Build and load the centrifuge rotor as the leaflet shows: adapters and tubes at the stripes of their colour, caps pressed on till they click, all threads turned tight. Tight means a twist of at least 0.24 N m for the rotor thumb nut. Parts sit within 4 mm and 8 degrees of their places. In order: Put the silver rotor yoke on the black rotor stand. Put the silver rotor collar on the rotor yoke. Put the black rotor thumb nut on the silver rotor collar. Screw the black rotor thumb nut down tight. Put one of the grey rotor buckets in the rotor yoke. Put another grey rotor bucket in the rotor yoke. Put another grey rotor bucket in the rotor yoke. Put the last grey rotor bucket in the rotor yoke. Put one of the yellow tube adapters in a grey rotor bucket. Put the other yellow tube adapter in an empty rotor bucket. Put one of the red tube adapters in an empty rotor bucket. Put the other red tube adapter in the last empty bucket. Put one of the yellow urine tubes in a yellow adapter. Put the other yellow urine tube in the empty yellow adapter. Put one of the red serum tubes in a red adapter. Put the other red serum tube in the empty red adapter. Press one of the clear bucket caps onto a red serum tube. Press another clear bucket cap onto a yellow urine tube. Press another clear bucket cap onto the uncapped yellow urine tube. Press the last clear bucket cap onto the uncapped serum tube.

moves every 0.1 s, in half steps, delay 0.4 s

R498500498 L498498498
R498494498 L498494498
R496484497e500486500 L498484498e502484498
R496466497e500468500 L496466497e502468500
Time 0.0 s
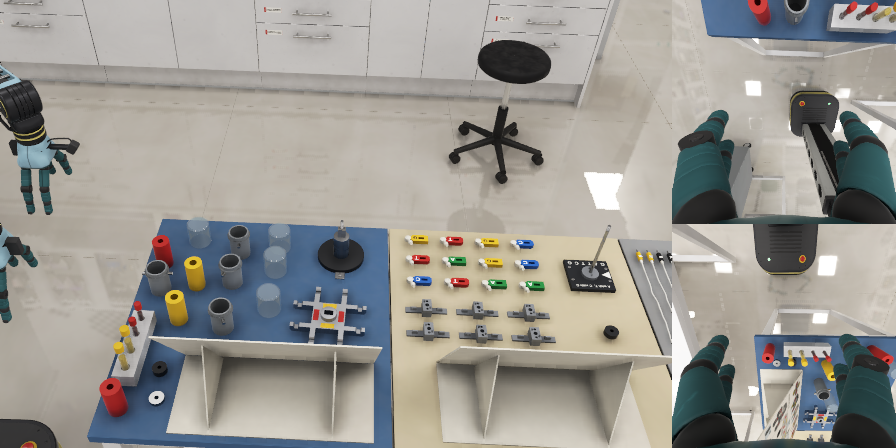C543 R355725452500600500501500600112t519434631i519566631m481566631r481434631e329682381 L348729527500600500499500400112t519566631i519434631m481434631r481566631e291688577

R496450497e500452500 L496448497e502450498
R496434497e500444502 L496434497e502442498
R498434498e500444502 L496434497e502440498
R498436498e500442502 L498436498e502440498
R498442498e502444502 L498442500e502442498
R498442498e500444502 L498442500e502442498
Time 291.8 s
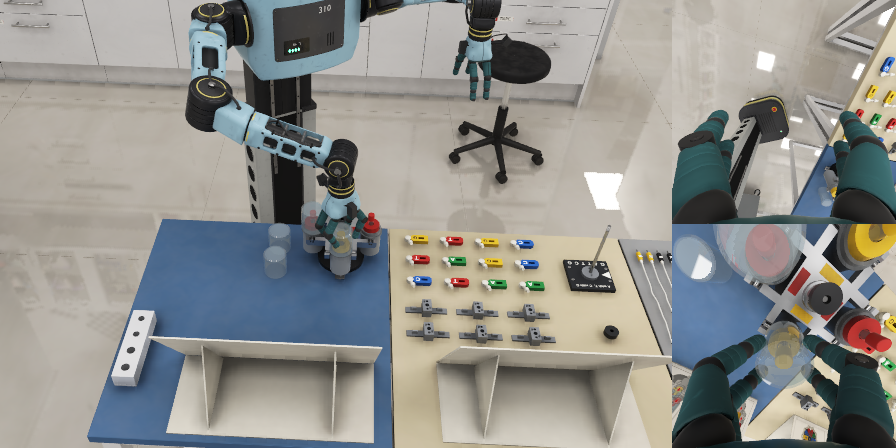C543 R507765533502600500582498557038t519474630i519528631m481527631r481474630e434689552 L593726642500600500522500402112t519566631i519434631m481434631r481566631e586691716

R496526501i502466486m502466485r502533487
R496526499t499522492m500466486r500533486
R496518499
R496508499e506496499
R496498499
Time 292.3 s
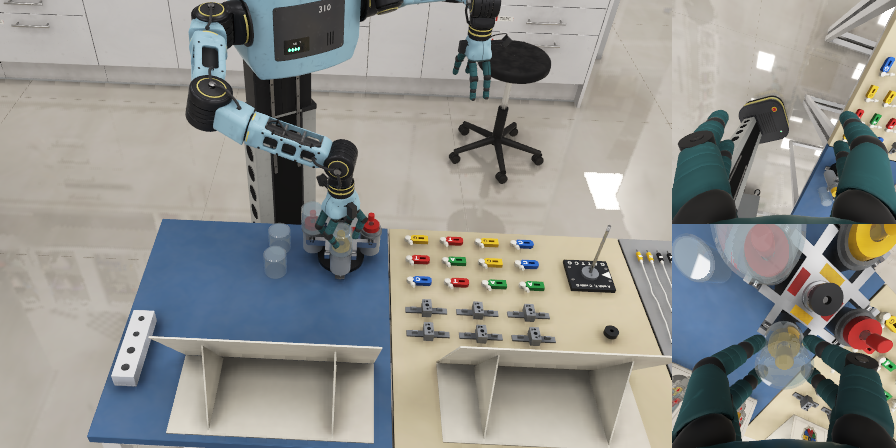C543 R507765533503600499582498557038t519474630i519527630m481527630r481474630e435689552 L593726643500600500522500402112t519566631i519434631m481434631r481566631e586690716

R496492499
R496490499
R496490501
hold
hold
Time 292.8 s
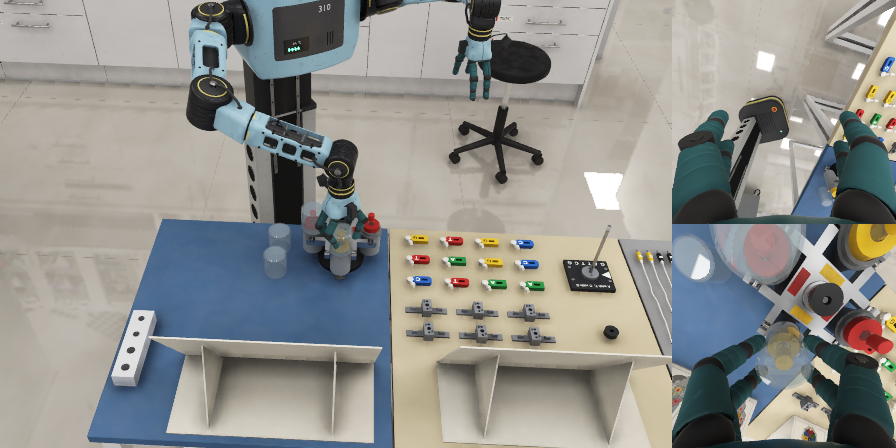C543 R507765533502600500582498557038t519474630i519528630m481527631r481474630e435688552 L593726642500600500522500402112t519566631i519434631m481434631r481566631e586690716

hold
hold
R498500500
R498504500
R498506502
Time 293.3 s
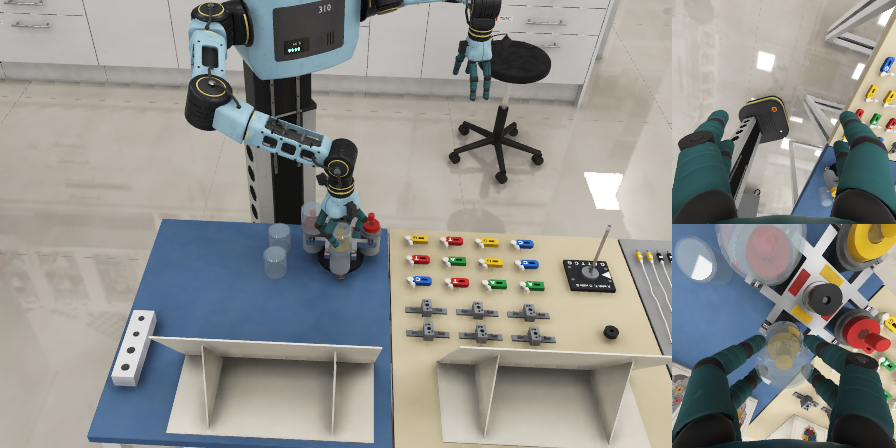C543 R507764533502600500582498557038t519474630i519528630m481527631r481474630e434688552 L593726642500600500522500402112t519566631i519434631m481434631r481566631e586690716

hold
R498502502
hold
hold
hold
hold
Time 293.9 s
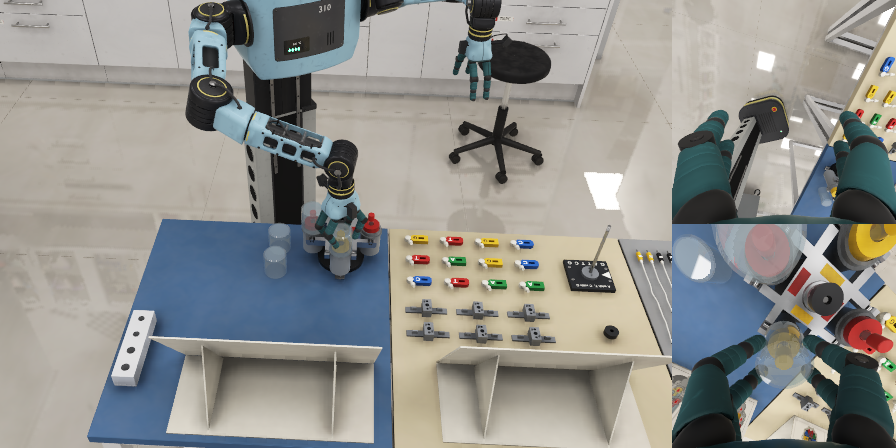C543 R507765533502600500582498557038t519474630i519528630m481527631r481474630e434688552 L593726642500600500522500402112t519566631i519434631m481434631r481566631e586690716

R498502502
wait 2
Rt500511497i500482495m500482495r500517495
Rt500500501i500501500m500500501r500500501
Rt500498500i500502500m500502500r500498500
Rt500496500i500504500m500504500r500496500
Rt500495500i500505500m500505500r500495500
Rt499494500i500505500m500505499r500494500
Rt499496501m500504500
R498498502i500501501m500502500
Rr500499500
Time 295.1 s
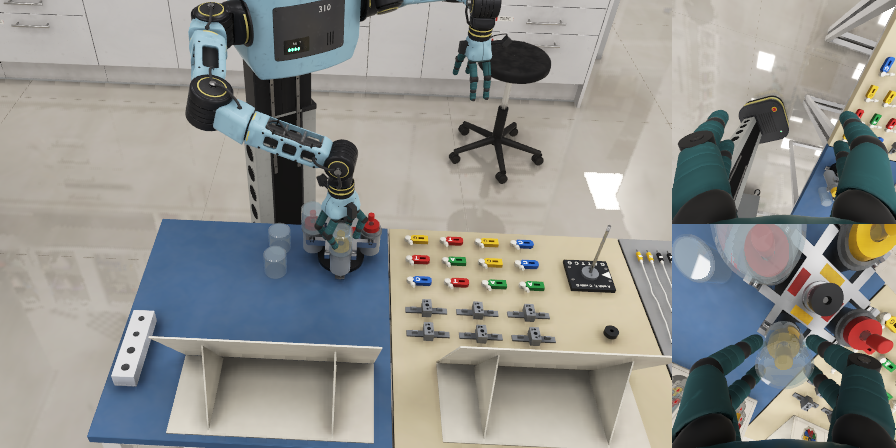C543 R507765533502600500582498557046t519469630i519532630m481531631r481469631e435688552 L593726642500600500522500402112t519566631i519434631m481434631r481566631e586690716

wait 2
R498476500t500499500i500502500m500501500r500499501
R494452501500502500500
R477426504500510500500
R452416508500524502500t500499500r500499500
R412428513500540502500
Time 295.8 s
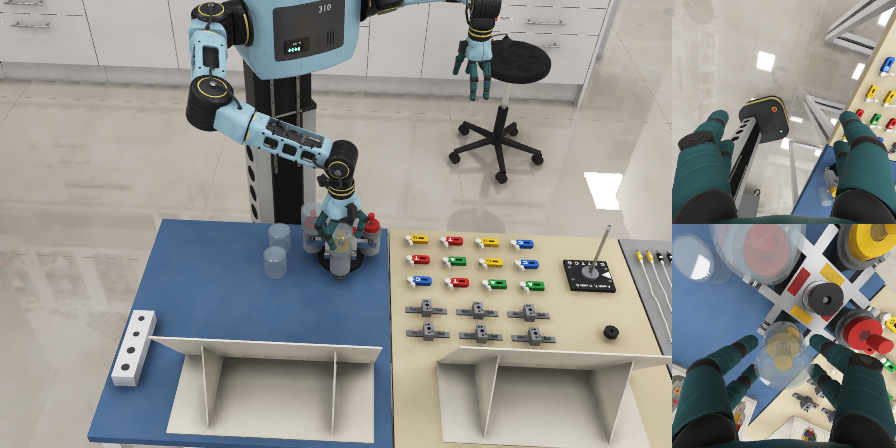C543 R507765533502600500582498557053t518465631i519535631m481535631r481465631e435688552 L593726642500600500522500402112t519566631i519434631m481434631r481566631e586690716

R377450517502556502500e383468505
R352482520502570502500
R345510523504578501500
R358548523504582503500
R381582519504580503500
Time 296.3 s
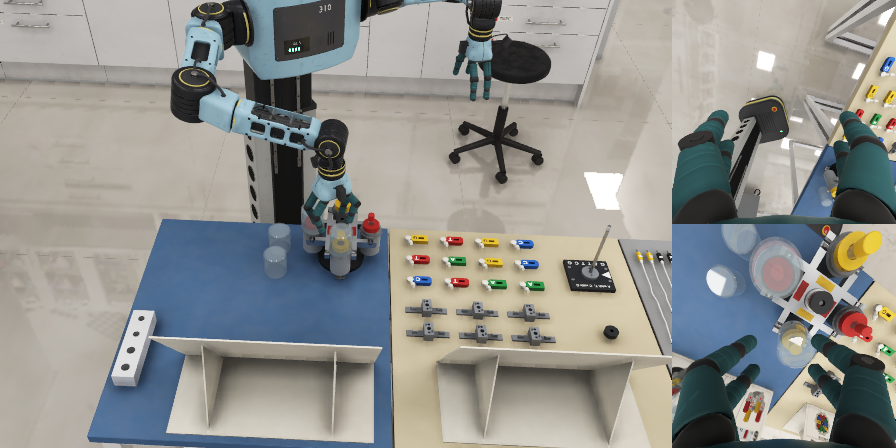C543 R496751534502600499591499541056t518464631i519536631m481536631r481464631e421682552 L593726642500600500522500402112t519566631i519434631m481434631r481566631e586690716

R414610515504574503500
R448622509502562502500e484534509
R473612505502548500500e506534501
R487590504500534500500
R495556503
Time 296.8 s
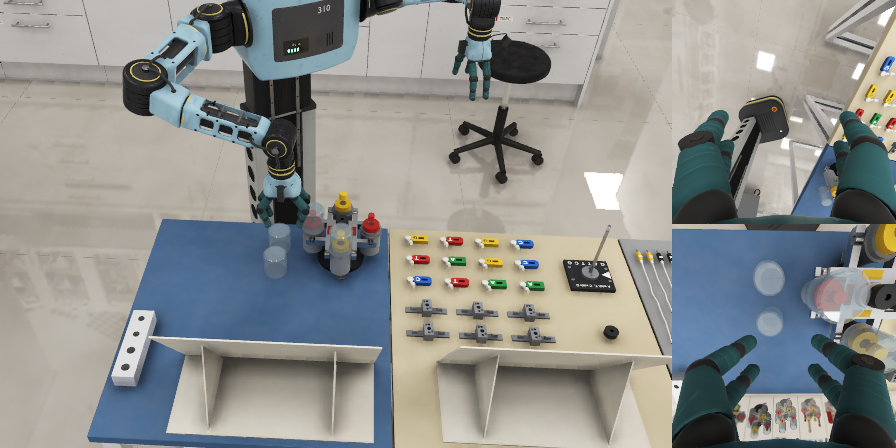C543 R470761538501600499599499488056t518464631i519536631m481536631r481464631e399684557 L593726642500600500522500402112t519566631i519434631m481434631r481566631e586691716

R497528504
hold
hold
R498500500500500500500
hold
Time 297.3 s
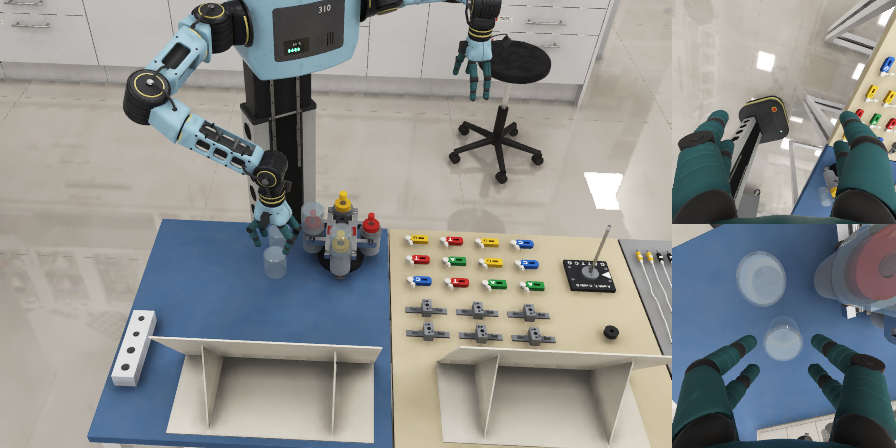C543 R467778538500600500594500465056t518464631i519536631m481536631r481464631e400689558 L593726642500600500522500402112t519566631i519434631m481434631r481566631e586691716

hold
R500498502
R498506500
R496522497
R497540495
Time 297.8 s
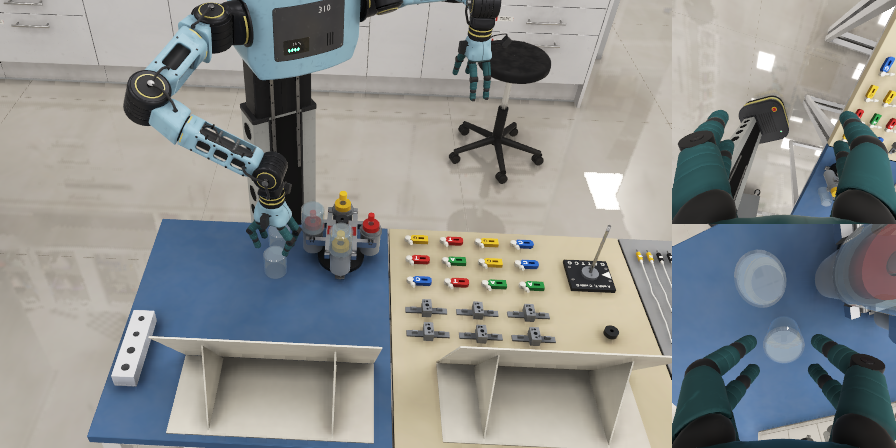C543 R467778538500600500594500465056t518464631i519536631m481536631r481464631e401690557 L593726642500600500522500402112t519566631i519434631m481434631r481566631e586691716

R496552497
R498552500
R498546502
R498534502
hold
hold
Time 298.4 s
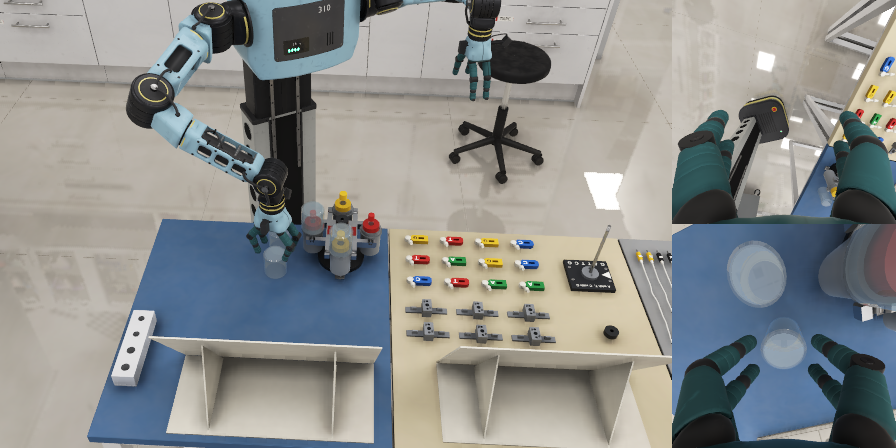C543 R467784537500600500594500465056t518464631i519536631m481536631r481464631e403693557 L593726642500600500522500402112t519566631i519434631m481434631r481566631e586691716

hold
hold
hold
hold
R500498502
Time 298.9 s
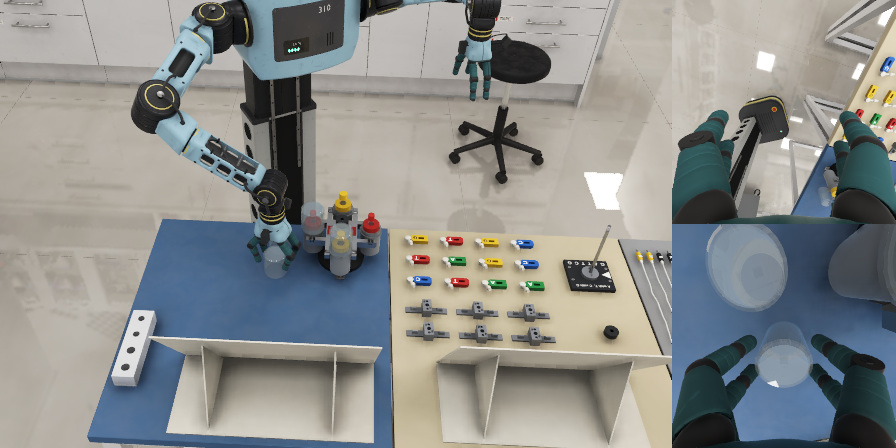C543 R467790537500600500594500465056t518464631i519536631m481536631r481464631e404695557 L593726642500600500522500402112t519566631i519434631m481434631r481566631e586691716

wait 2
Rt500505500i500495500m500495500r500505500
hold
Rt500505500i500495500m500495500r500505500
Rt500505500i500495500m500495500r500505500
Rt500505500i500495500m500495500r500505500
Rt500505500i500495500m500495500r500505500
Rt500501500i500499500m500499500r500501500
Rt500509498i500486497m500486497r500514497
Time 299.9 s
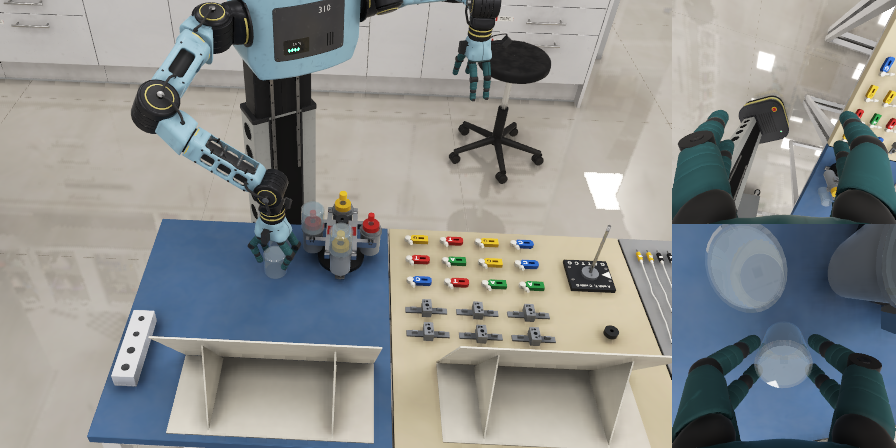C543 R467790537500600500594500465047t518469631i519532631m481531631r481468631e404695557 L593726642500600500522500402112t519566631i519434631m481434631r481566631e586691716

Rt500518495i500472491m500472491r500527491
Rt500525491i500463484m500463484r500536484
R500496500r500535485
R500492500m500465485
R500478502t500522492
R498462502500498500500
R498434502500494500500
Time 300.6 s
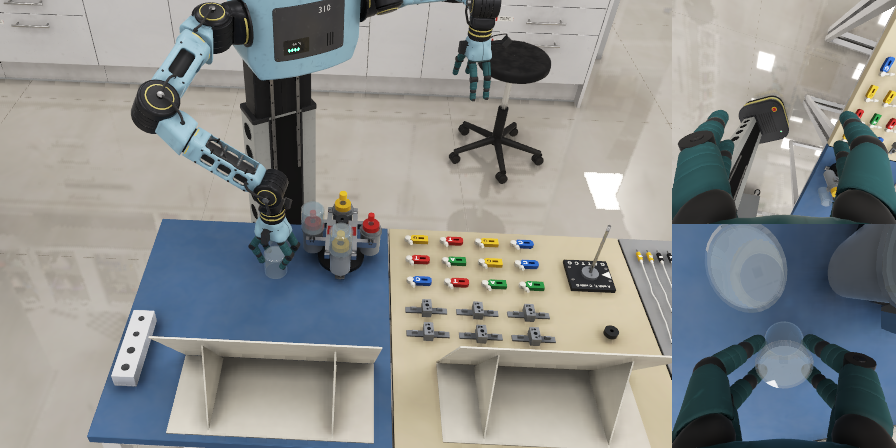C543 R467790537500600500594500465038t519474630i519527631m481528631r481473631e404695557 L593726642500600500522500402112t519566631i519434631m481434631r481566631e586691716

R498400500500490500500e473456503
R498370502500484500500e471446505
R499348504500478500500
R510342512502472500500
R528342525502470500500
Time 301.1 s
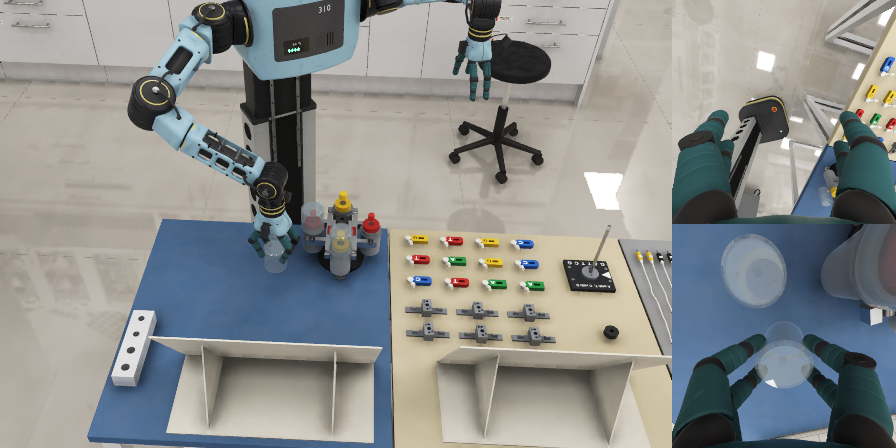C543 R467780537500600500594500467037t520474630i519527631m481528631r481473631e401691558 L593726642500600500522500402112t519566631i519434631m481434631r481566631e586691716

R557362545502468502500
R586392566502468502500e560460474
R609428585502468502500
R623460595500468502500
R630484603500468500500
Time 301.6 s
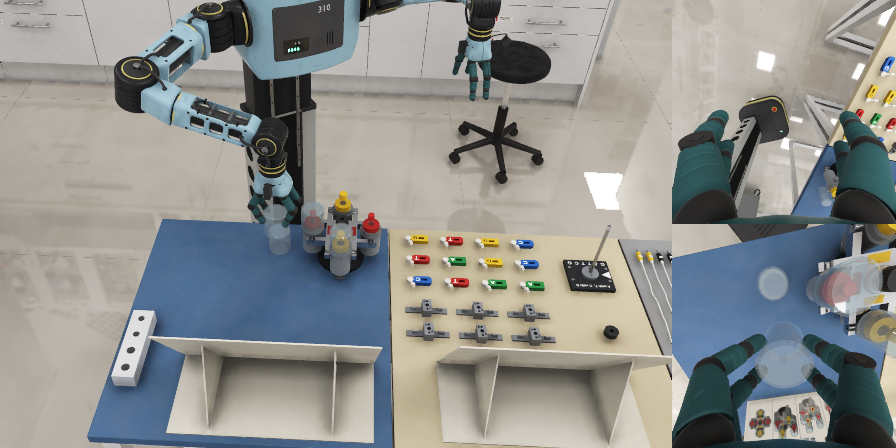C543 R471750540501600500599499484037t520474630i519527631m481527631r481473631e397681558 L593726642500600500522500402112t519566631i519434631m481434631r481566631e586690716

R634502603500470498500
R621528595502474498500e638514488
R600558579502480498500e619522495
R567580557500486498500e585534503
R535586533e550542505
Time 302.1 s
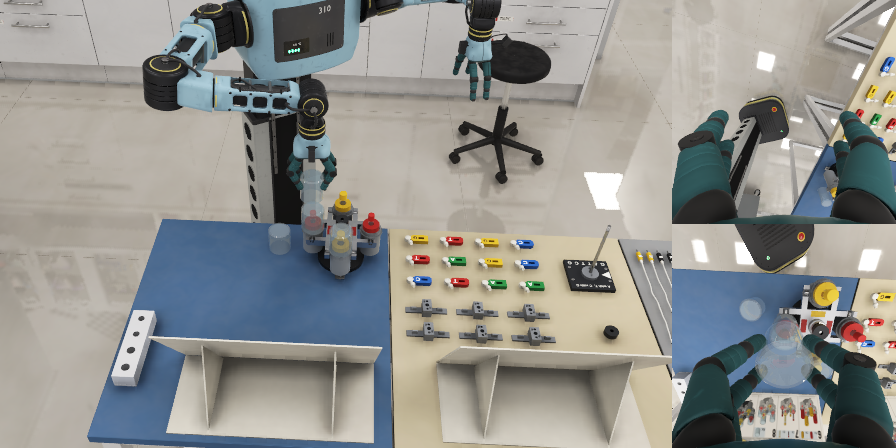C543 R495742558499600499600501506037t520474630i519527631m481527631r481473631e419677552 L593726642500600500522500402112t519566631i519434631m481434631r481566631e586691716

R514570515e524538504
R501544504e506520501
hold
hold
hold
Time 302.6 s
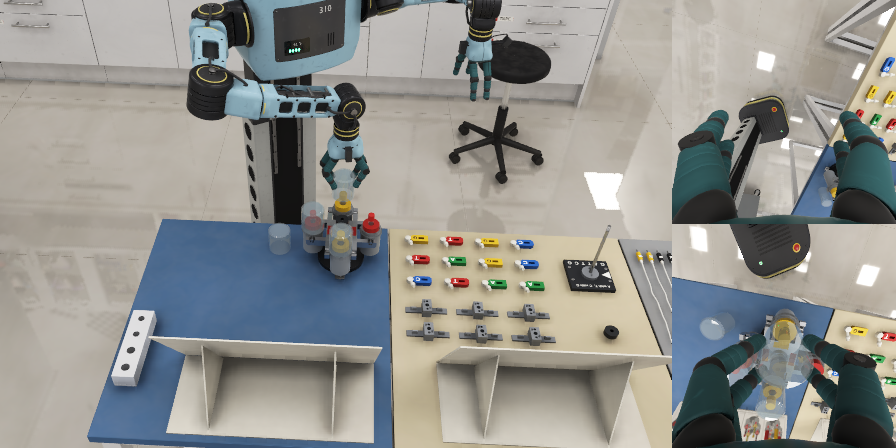C543 R509755569499600500599501516037t520474630i519527631m481527631r481473631e436683552 L593726642500600500522500402112t519566631i519434631m481434631r481566631e586690716

R498500502
Rt499521493i501465484m501465485r501534485
Ri501465484m501465485r501534485
Ri501465485m501465485r501534486
R496500501i501465485m501465485r501534486
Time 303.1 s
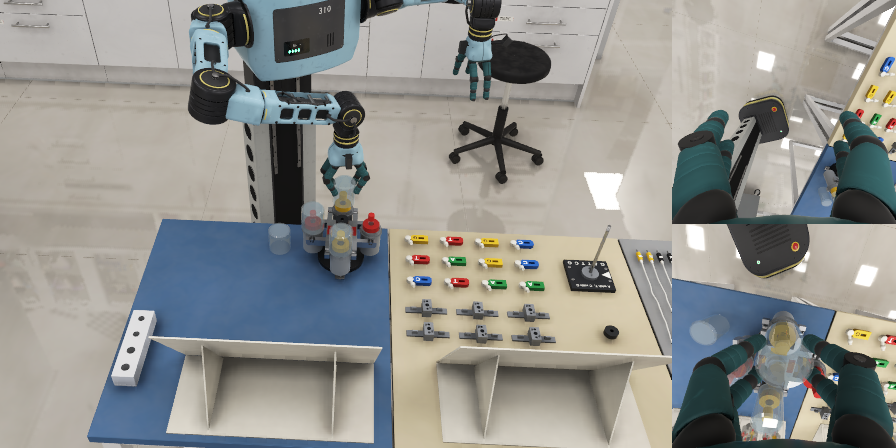C543 R509758569500600500599500516037t520474630i519527631m481527631r481473631e436684552 L593726642500600500522500402112t519566631i519434631m481434631r481566631e586691716

Rt499521493i502465485m502465485r502534486
Ri502465485m502465485r502534486
Ri502465485m502465485r502534486
Ri502465485m502465485r502534486
Ri502465485m502465485r502534486
Ri502465485m502465485r502534486
R495504503496500499500i502465484m502465485r502534485
R495512507492500497500i502465484m502465485r502534485
R496518511488500498500i502465485m502465485r502534486
R498520512486500498500i502465485m502465485r502534486
R498518510i502465484m502465484r502534485
R497514504i502465484m502465484r502534485
R498510502i502465484m502465484r502534485
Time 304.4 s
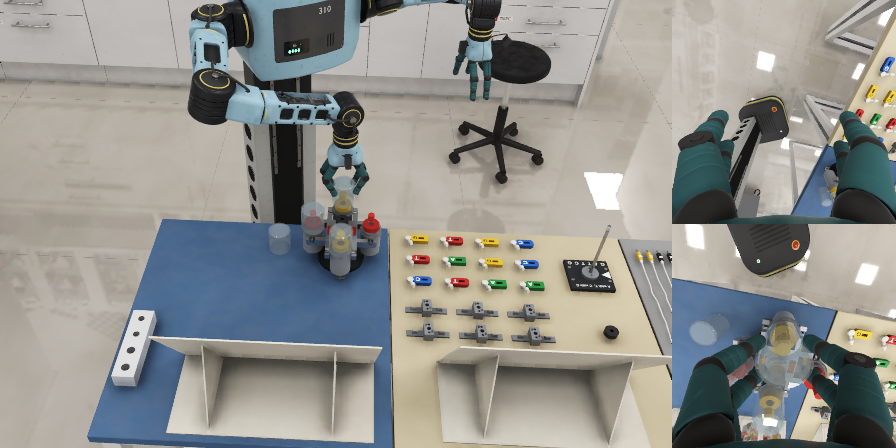C543 R508759569501600497599500516037t519474630i519527631m481528631r481473631e436684552 L593726642500600500522500402112t519566631i519434631m481434631r481566631e586691716

R496506499498500500500i502465484m502465485r502534485
R496504497i502465484m502465485r502534485
R497502495500500500500i502465484m502465485r502534485
R497502493506500501500i502465484m502465484r502534485
R497500491510500500500i502465484m502465484r502534485
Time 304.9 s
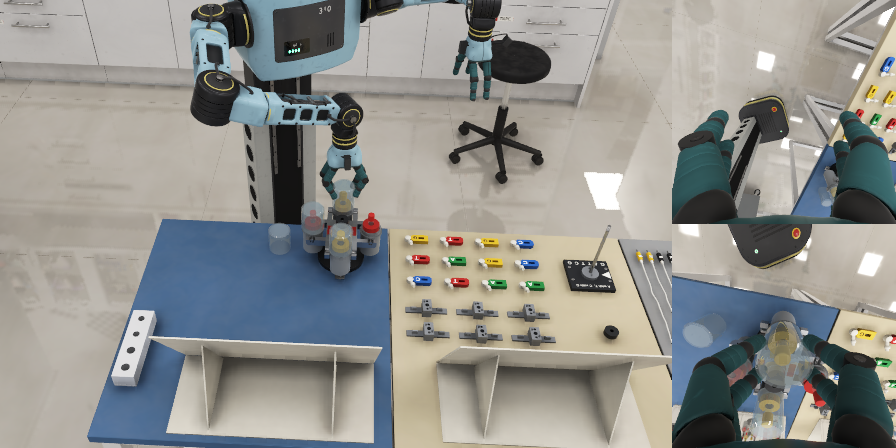C543 R508762570501600492599500516037t519474630i519527631m481527631r481473631e438686552 L593726642500600500522500402112t519566631i519434631m481434631r481566631e586691716

R497502491514500499500i502465484m502465484r502534485
R497506495513500498500i502465484m502465485r502534485
R496508497i502465484m502465484r502534485
R498508502504500499500i502465484m502465484r502534485
Ri502465484m502465484r502534485
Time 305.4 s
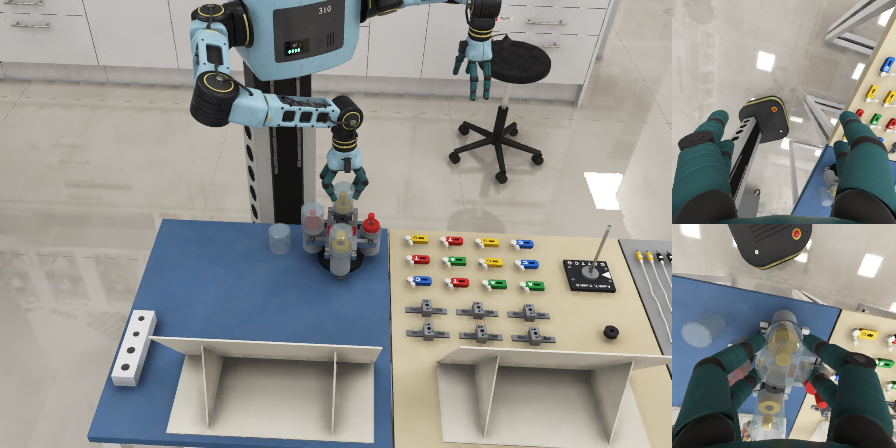C543 R508763569501600496599500516037t519474630i519527631m481527631r481473631e437686552 L593726642500600500522500402112t519566631i519434631m481434631r481566631e586691716

Ri502465484m502465484r502534485
Ri502465484m502465484r502534485
Ri502465484m502465484r502534485
Ri502465484m502465484r503534485
Ri503465484m503465484r503534485
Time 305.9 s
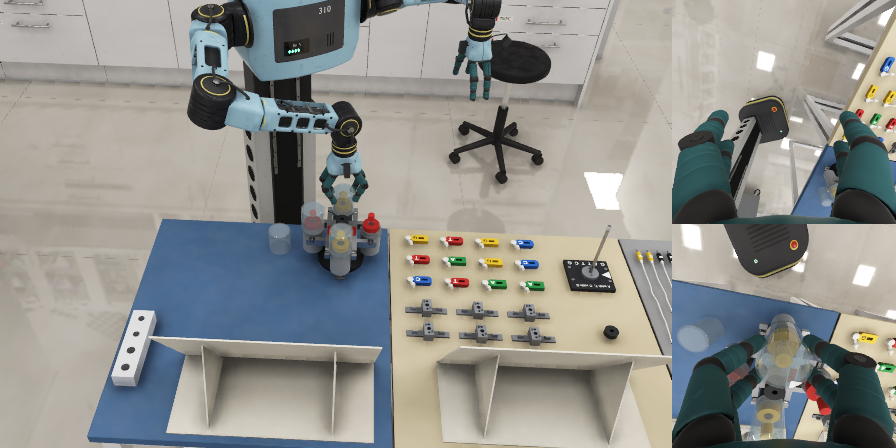C543 R508764569502600500599498516037t519474630i519527631m481527631r481473631e436688552 L593726642500600500522500402112t519566631i519434631m481434631r481566631e586691716

R498504502i503465484m503465484r503534485
R496512501i503465484m503465484r503534485
R496518501i503465484m503465484r503534485
R496524499i503465484m503465484r503534485
R496526499i503465484m503466485r503534486
hold
R496518499
R496506499
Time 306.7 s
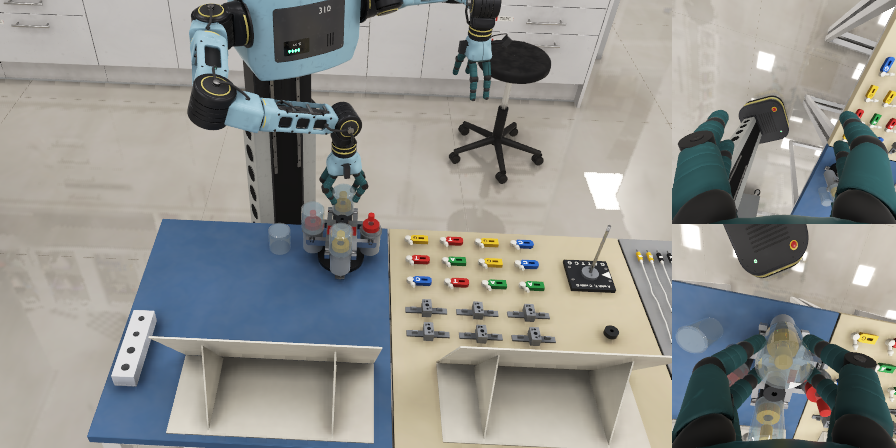C543 R508765569502600500599498516037t519474630i519527631m481527631r481473631e436688552 L593726643500600500522500402112t519566631i519434631m481434631r481566631e586691716

R496498499
R496492499
R496488501
hold
hold
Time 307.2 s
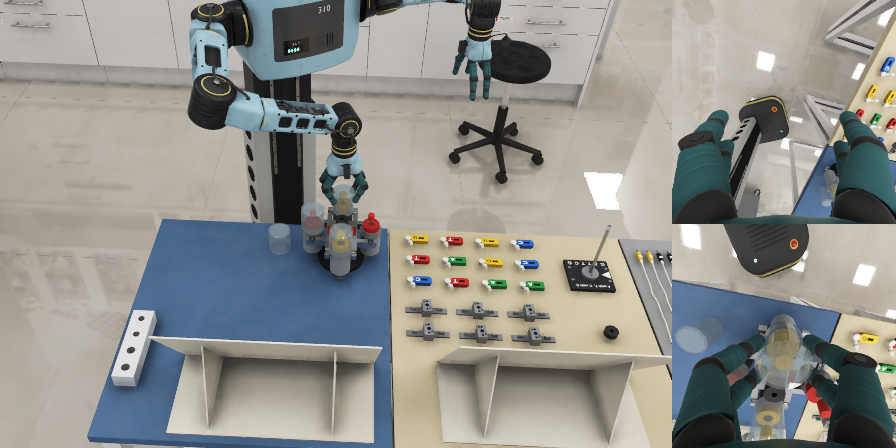C543 R508765569502600500599499516037t519474630i519527631m481527630r481473631e436688552 L593726642500600500522500402112t519566631i519434631m481434631r481566631e586691716

hold
hold
hold
R498502500
R498506502
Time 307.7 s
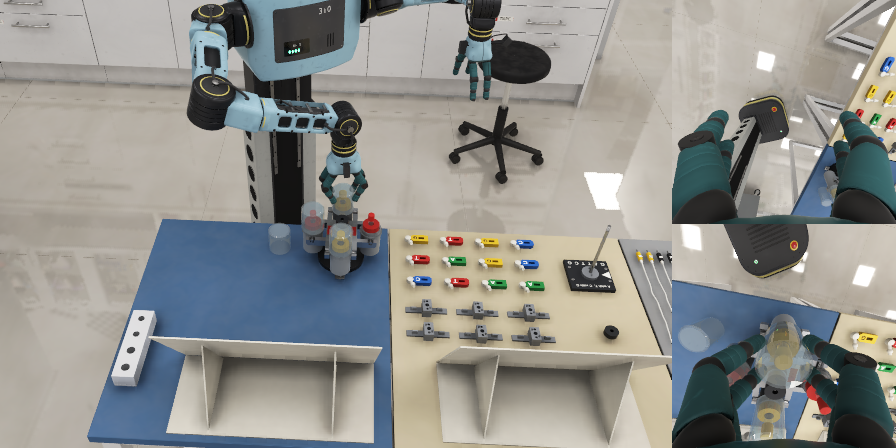C543 R508764569502600500599498516037t519474630i519527631m481527630r481473631e435688552 L593726642500600500522500402112t519566631i519434631m481434631r481566631e586691716

R498506502
R498504502
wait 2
Rt500512497i500482495m500482495r500519495
Rt500499500i500499500m500499500r500499500
Rt500498500i500502500m500502500r500498500
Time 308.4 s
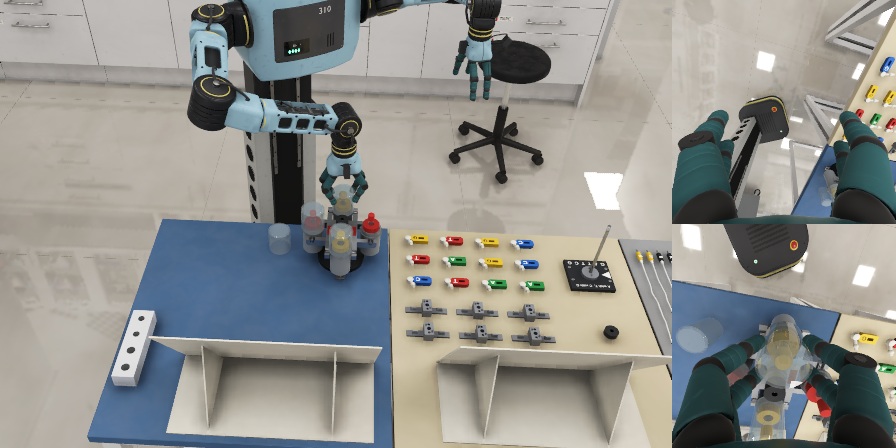C543 R508765569502600500599498516037t519474630i519527631m481527630r481473631e436688552 L593726642500600500522500402112t519566631i519434631m481434631r481566631e586691716

Rt500496500i500504500m500504500r500496500
Rt500495500i500506500m500505500r500495500
Rt499494501i500506500m500505500r500494500
Ri500504500r500496500
Rt499498500i500501500m500502500r500498500
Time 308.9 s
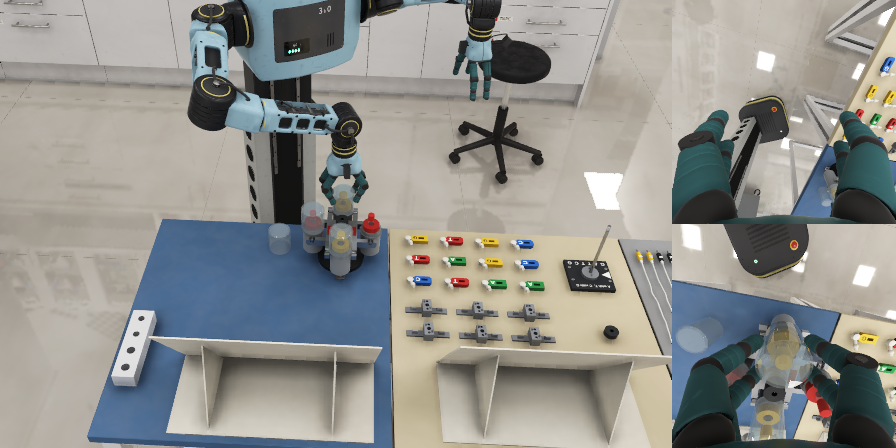C543 R508765569502600500599498516043t519471630i519530631m481530631r481470631e436688552 L593726642500600500522500402112t519566631i519434631m481434631r481566631e586691716

hold
R498500502
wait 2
R498480500t500499500i500501500m500502500r500499500
R494458499500498500500e494472497
R474438495500490500500m500501500e472464495
R449434491500478500500i500501500r500499500e446462494
R410448480500458502500e411466496
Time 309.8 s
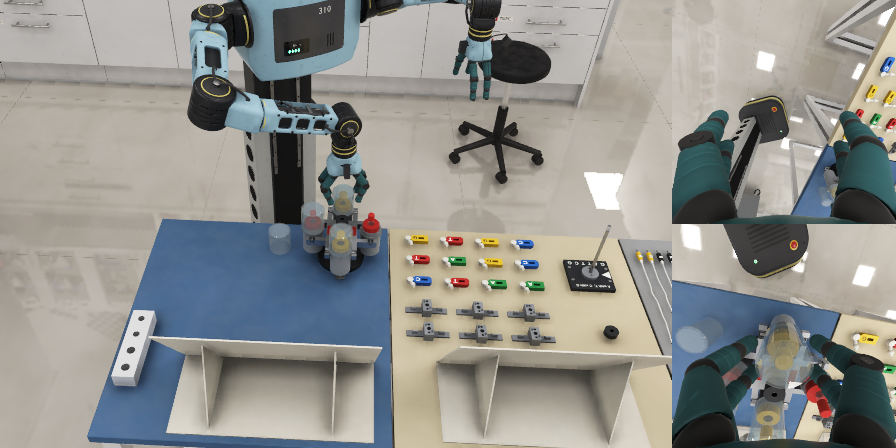C543 R508765569502600500599498516054t518465631i519535631m481535631r481465631e436688552 L593726642500600500522500402112t519566631i519434631m481434631r481566631e586691716

R381468473500442502500
R362490467500428502500
R355510468499424504500
R363542469499430504500
R381572474499444504500
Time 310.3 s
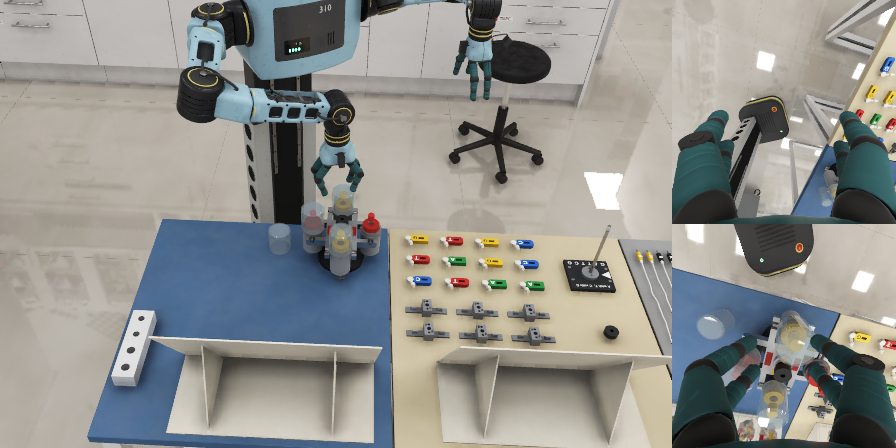C543 R500754567502600500596498530055t518465631i519535631m481536631r481464631e423681551 L593726642500600500522500402112t519566631i519434631m481434631r481566631e586691716

R412598482502464502500e439526526
R441608489500480502500
R467600494500492502500
R482582499
R492552501
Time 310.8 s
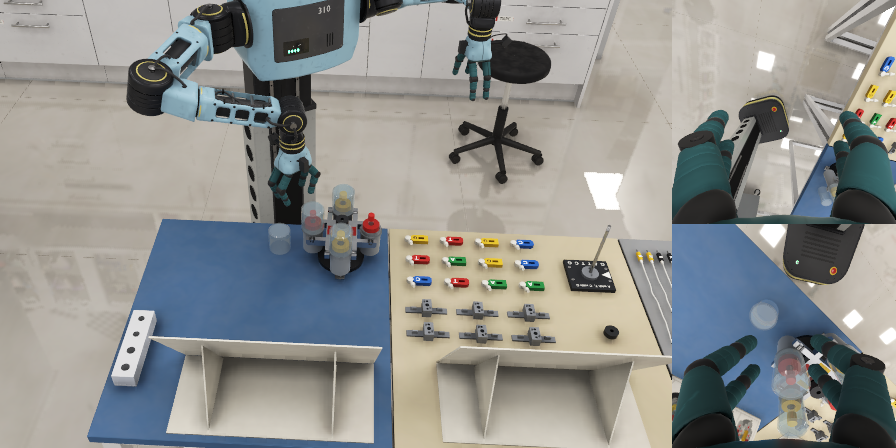C543 R474760560501600500572499569055t518465631i519536631m481536631r481464631e399683557 L593726642500600500522500402112t519566631i519434631m481434631r481566631e586691716

hold
hold
hold
hold
hold
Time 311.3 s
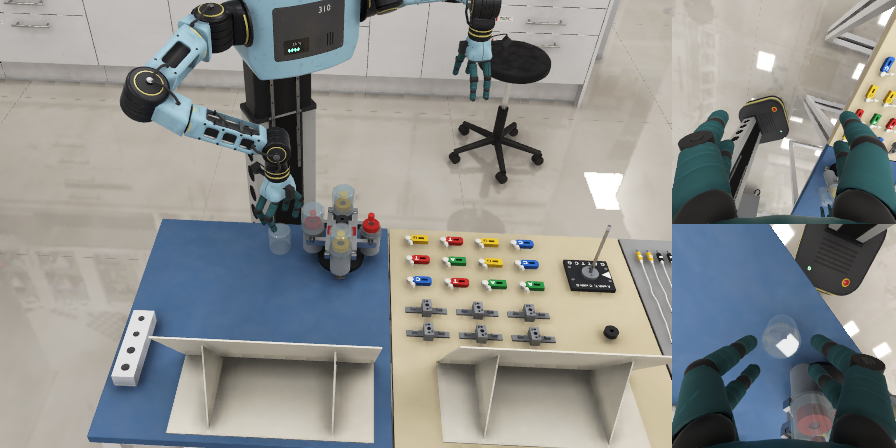C543 R468777559500600500568500573055t518465631i519536631m481536631r481464631e400688558 L593726642500600500522500402112t519566631i519434631m481434631r481566631e586690716

hold
R500500500
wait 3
R496514497
R495530495
R495546495
R496552499
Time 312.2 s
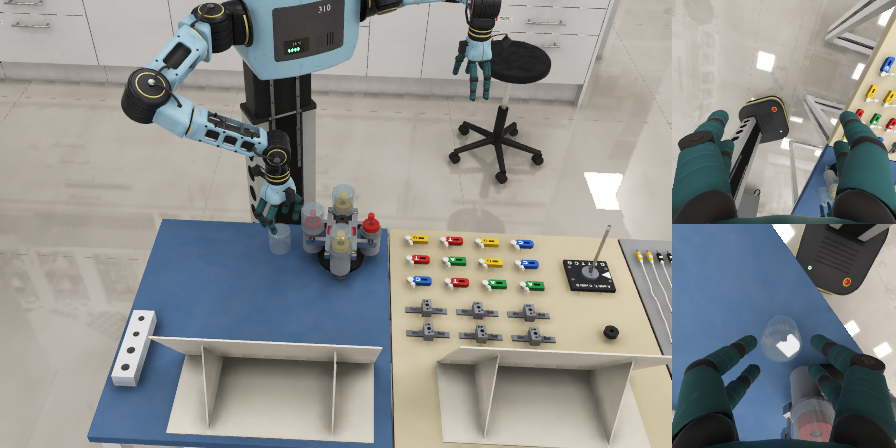C543 R468778559500600500568500573055t518465631i519536631m481536631r481464631e400689558 L593726642500600500522500402112t519566631i519434631m481434631r481566631e586690716

R498550500
R498542502
R500526502
R498514502
hold
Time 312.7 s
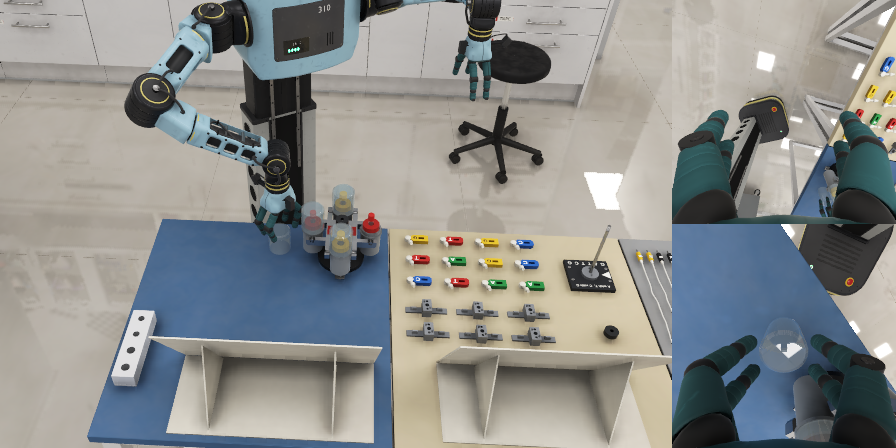C543 R468786558500600500568500573055t518465631i519536631m481536631r481464631e402692557 L593726642500600500522500402112t519566631i519434631m481434631r481566631e586690716

hold
hold
Rt500505500i500495500m500495500r500505500
hold
Ri500495500m500495500
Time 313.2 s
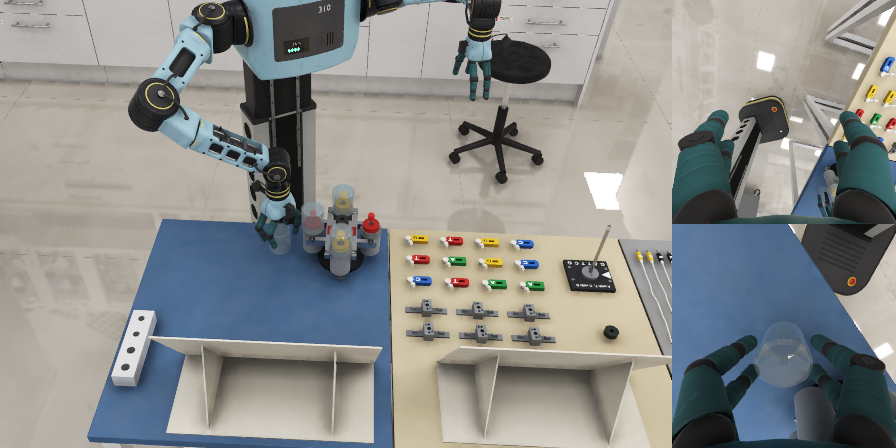C543 R468790558500600500568500573055t518465631i519536631m481536631r481464631e403694557 L593726642500600500522500402112t519566631i519434631m481434631r481566631e586691716

Rt500505500i500495500m500495500r500505500
Ri500495500m500495500r500505500
Rt500499500i500499500m500495500r500505500
Rm500501500r500501500
Rt500509498i500486497m500487497r500512497
Rt500519495i500473491m500473491r500526491
Rt500525492i500463485m500464485r500536485
R498498502
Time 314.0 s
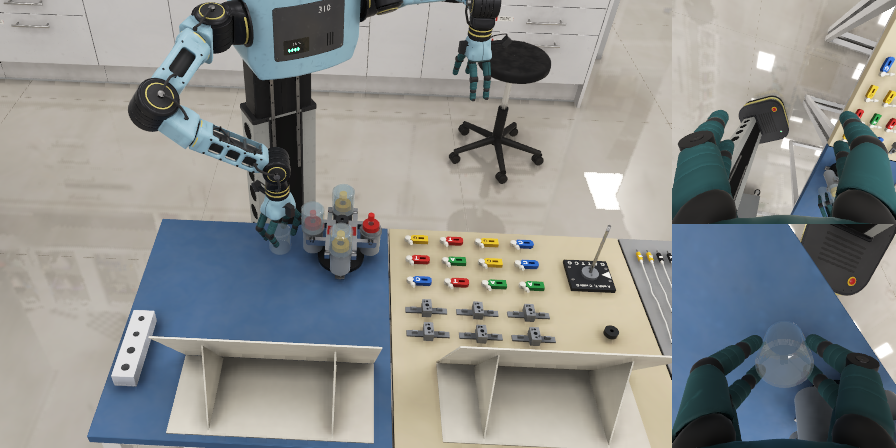C543 R468790558500600500568500573045t518469631i519531631m481530631r481471631e403694557 L593726642500600500522500402112t519566631i519434631m481434631r481566631e586690716

R498494502
R498486502
R500472502500502500500
R500454502500504500500
R500424500500510500500e477462502
R498396500500518500500
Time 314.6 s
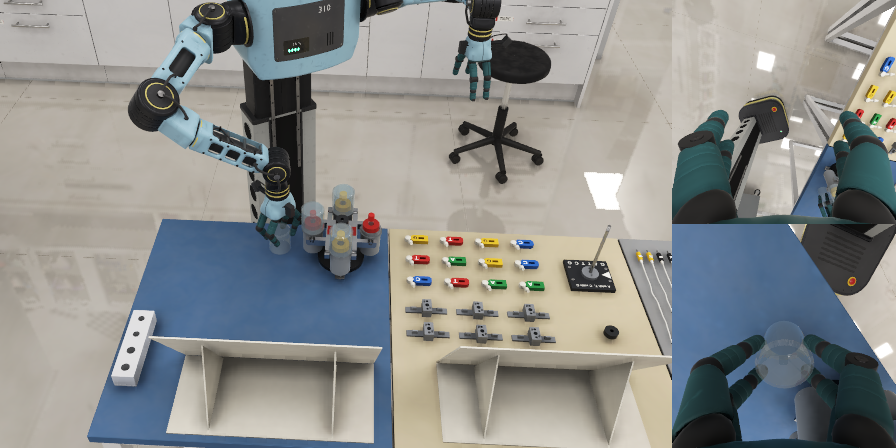C543 R468789558500600500568500573039t519473630i519528631m481527631r481474630e403693557 L593726642500600500522500402112t519566631i519434631m481434631r481566631e586690716

R498370500500526500500
R502354502500532500500
R516348501500536500500
R535352496502538500500e512448492 Le502500498
R568372492502540502500
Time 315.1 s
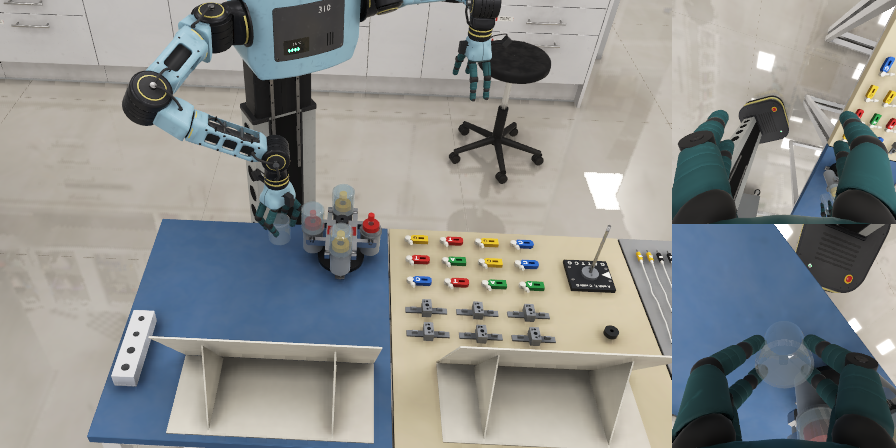C543 R468774558501600500574500567039t519473630i519528631m481527631r481474630e398687558 L593726642500600500522500402112t519566631i519434631m481434631r481566631e586690716

R600396485502542502500
R629430483502544500500
R646460481500544500500
R653482483500542498500
R656494481500540498500
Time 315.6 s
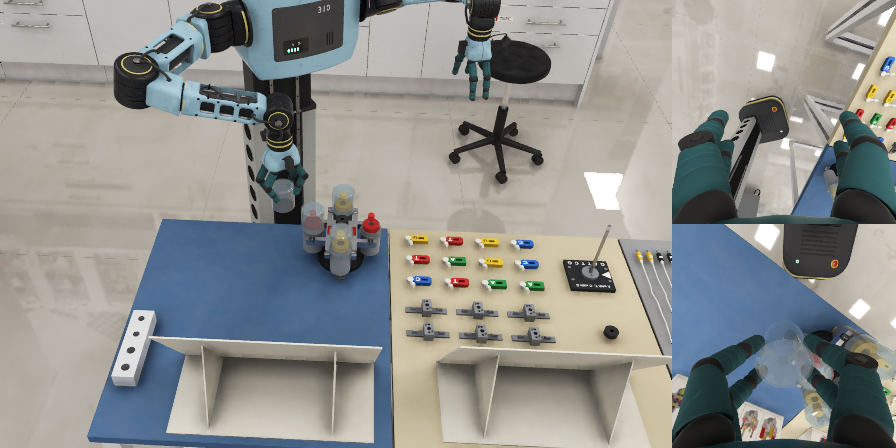C543 R477746557500600500589500545039t519473630i519528631m481527631r481474630e402677556 L593726642500600500522500402112t519566631i519434631m481434631r481566631e586690716

R656506481498538498500e658508502
R650520482498534498500e652514515 Le500502498
R624546486498528498500e628528521
R591572490498522498500e599538524
R552582493
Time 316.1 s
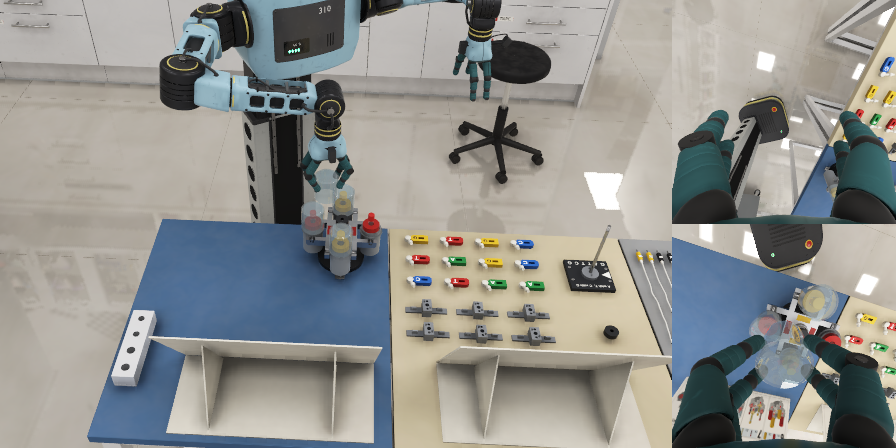C543 R504741553499600501598501520039t519473630i519528631m481527631r481474630e432676551 L593726642500600500522500402112t519566631i519434631m481434631r481566631e586690716

R523578496
R504554499497502495500
R498530500
hold
hold
